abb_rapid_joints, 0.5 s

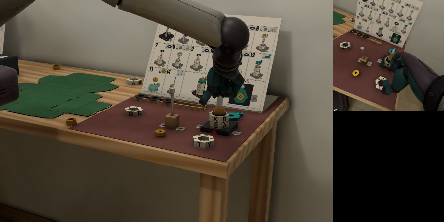R joints 93 67 38 56 8 68 -67, 324 -521 110, 3 37 -93, 100 -7 0, 35, tips 15 13 111, 15 81 111, 6 44 74, -10 40 66, -22 39 59. Torso joints 746. Base. Camera -751 -866 465, 87 37 -32, 39 -92 1
MoveAbsJ [93.2,67.3,37.7,56.1,7.9,67.6,-66.6], vmax, fine, tool0;
g_MoveTo 34.6;
Set_thumb [15.3,12.8,110.5];
Set_index [15.3,80.9,111.4];
Set_middle [6.2,43.9,74.1];
Set_ring [-10.2,40.1,65.7];
Set_little [-21.7,39.4,59.4];
Set_torso [746.0];
Set_base [0.0,0.0,0.0];

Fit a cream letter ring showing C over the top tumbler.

MoveAbsJ [95.2,73.6,36.3,56.7,7.1,63.8,-72.3], vmax, fine, tool0;
g_MoveTo 34.5;
Set_thumb [15.3,12.9,110.6];
Set_index [15.2,81.1,111.5];
Set_middle [6.2,43.9,74.2];
Set_ring [-10.2,40.1,65.6];
Set_little [-21.4,39.4,59.6];
Set_base [0.1,0.2,0.0];
